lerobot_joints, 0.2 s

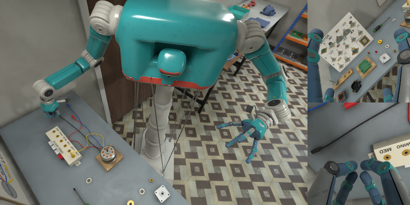R joints -24 24 29 97 24 -82 -15, 149 -616 109, 0 -18 -98, 97 -25 5, 10, tips 0 -12 123, 13 0 123, 0 12 123, -12 0 124. L joints -17 52 -1 131 -89 40 -125, 348 257 378, 54 -75 -37, -77 -63 15, 126, tips 0 73 123, 73 0 123, 0 -73 123, -73 0 123. Torso joints 680. Base. Camera 650 -57 896, -66 1 -76, -9 99 8
{"right_j1.pos": -24.2, "right_j2.pos": 24.2, "right_j3.pos": 29.4, "right_j4.pos": 96.7, "right_j5.pos": 23.6, "right_j6.pos": -82.0, "right_j7.pos": -14.7, "right_grip.pos": 8, "right_thumb_x.pos": 0.0, "right_thumb_y.pos": -12.0, "right_thumb_z.pos": 123.2, "right_index_x.pos": 12.9, "right_index_y.pos": 0.0, "right_index_z.pos": 123.4, "right_middle_x.pos": 0.0, "right_middle_y.pos": 11.8, "right_middle_z.pos": 122.5, "right_ring_x.pos": -11.9, "right_ring_y.pos": 0.0, "right_ring_z.pos": 123.9, "left_j1.pos": -17.5, "left_j2.pos": 52.4, "left_j3.pos": -0.7, "left_j4.pos": 131.0, "left_j5.pos": -88.9, "left_j6.pos": 40.4, "left_j7.pos": -124.7, "left_grip.pos": 100, "left_thumb_x.pos": 0.0, "left_thumb_y.pos": 72.7, "left_thumb_z.pos": 123.1, "left_index_x.pos": 72.8, "left_index_y.pos": 0.0, "left_index_z.pos": 123.1, "left_middle_x.pos": 0.0, "left_middle_y.pos": -72.8, "left_middle_z.pos": 123.1, "left_ring_x.pos": -72.8, "left_ring_y.pos": 0.0, "left_ring_z.pos": 123.1, "t1.pos": 679.8, "forward.pos": 0.0, "left.pos": 0.0, "turn_left.pos": 0.0}

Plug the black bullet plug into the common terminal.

{"right_j1.pos": -25.2, "right_j2.pos": 27.4, "right_j3.pos": 27.6, "right_j4.pos": 96.4, "right_j5.pos": 21.9, "right_j6.pos": -84.3, "right_j7.pos": -16.8, "right_grip.pos": 27, "right_thumb_x.pos": 0.0, "right_thumb_y.pos": -23.2, "right_thumb_z.pos": 122.7, "right_index_x.pos": 24.0, "right_index_y.pos": 0.0, "right_index_z.pos": 123.1, "right_middle_x.pos": 0.0, "right_middle_y.pos": 24.1, "right_middle_z.pos": 123.1, "right_ring_x.pos": -25.3, "right_ring_y.pos": 0.0, "right_ring_z.pos": 123.1, "left_j1.pos": -17.5, "left_j2.pos": 52.4, "left_j3.pos": -0.7, "left_j4.pos": 131.0, "left_j5.pos": -88.9, "left_j6.pos": 40.4, "left_j7.pos": -124.7, "left_grip.pos": 100, "left_thumb_x.pos": 0.0, "left_thumb_y.pos": 72.7, "left_thumb_z.pos": 123.1, "left_index_x.pos": 72.8, "left_index_y.pos": 0.0, "left_index_z.pos": 123.1, "left_middle_x.pos": 0.0, "left_middle_y.pos": -72.8, "left_middle_z.pos": 123.1, "left_ring_x.pos": -72.8, "left_ring_y.pos": 0.0, "left_ring_z.pos": 123.1, "t1.pos": 679.8, "forward.pos": -0.1, "left.pos": 0.0, "turn_left.pos": 0.0}
